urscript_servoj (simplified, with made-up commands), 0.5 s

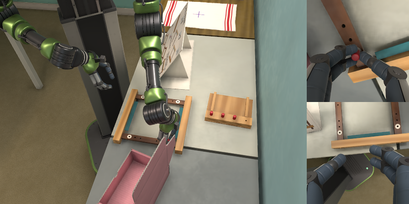R joints -33 -37 123 51 -83 50, 196 -6 189, 24 44 -86, 84 -54 -4, 40, tips 0 -29 145, 12 28 147, -12 28 146. L joints -16 12 61 -26 -98 -44, 470 152 38, 5 -6 -100, -47 88 -8, 1, tips 0 10 144, 12 -9 146, -12 -8 145. Torso joints 821. Base. Camera 1054 -60 1008, -63 17 -76, 34 94 -6
right: servoj([-0.5805, -0.6446, 2.1469, 0.8835, -1.4448, 0.8791])
right: rq_move(174)
right: set_thumb([0.000, -0.029, 0.145])
right: set_index([0.012, 0.028, 0.147])
right: set_middle([-0.012, 0.028, 0.146])
left: servoj([-0.2769, 0.2028, 1.0690, -0.4455, -1.7077, -0.7655])
left: rq_move(253)
left: set_thumb([0.000, 0.010, 0.144])
left: set_index([0.012, -0.009, 0.146])
left: set_middle([-0.012, -0.008, 0.145])
set_torso([0.821])
set_base([0.000, 0.000, 0.0000])

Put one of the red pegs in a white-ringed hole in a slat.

right: servoj([-0.5791, -0.6433, 2.1474, 0.8836, -1.4474, 0.8799])
right: rq_move(173)
left: servoj([-0.2786, 0.2151, 1.0279, -0.4464, -1.6860, -0.7519])
left: rq_move(241)
left: set_thumb([0.000, 0.013, 0.144])
left: set_index([0.012, -0.013, 0.146])
left: set_middle([-0.012, -0.011, 0.145])
